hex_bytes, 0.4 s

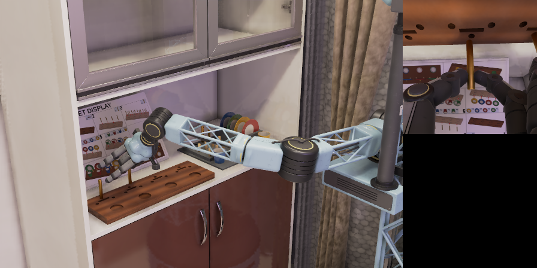R -271 856 1820, -45 76 47, -77 -5 -64, 5, tips 0 -14 175, 30 102 174, 0 15 177, -30 102 174. Camera 970, 0 37 93, 100 1 0

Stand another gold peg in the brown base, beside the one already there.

82E82281E800800800FFF800800800800800800800800800800800800
